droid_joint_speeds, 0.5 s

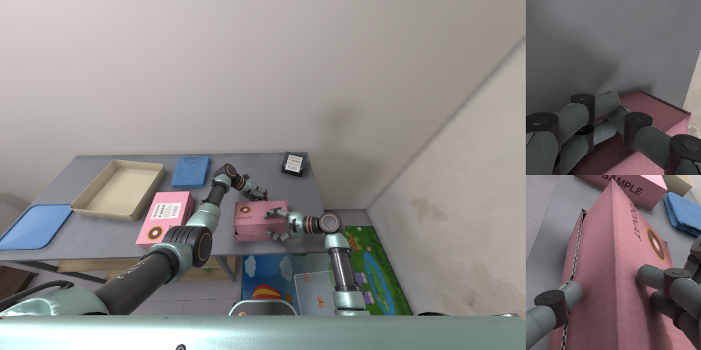R joints -9 -3 103 56 -79 -24, 419 -18 118, 24 84 -49, 87 4 49, 47, tips 0 -33 145, 12 26 146, -12 36 147. L joints 34 -9 45 35 -80 93, 572 -1 57, -2 -67 -74, 8 -74 67, 0, tips 0 5 145, 12 -4 147, -12 -4 146. Torso joints 786. Base. Head 0 50. Camera 126 11 767, 64 0 -77, 0 -100 1

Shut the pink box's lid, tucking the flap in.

[0.19, 0.00, -0.11, -0.08, -0.37, 0.61, 0.51, 0.000, -0.010, 0.000, 0.000, 0.020, 0.000, 0.000, 0.010, 0.000, 0.00, 0.00, 0.00, 0.00, 0.00, 0.00, 1.00, 0.000, 0.000, 0.000, 0.000, 0.000, 0.000, 0.000, 0.000, 0.000, 0.000, 0.000, 0.000, 0.000, 0.00, 0.00]
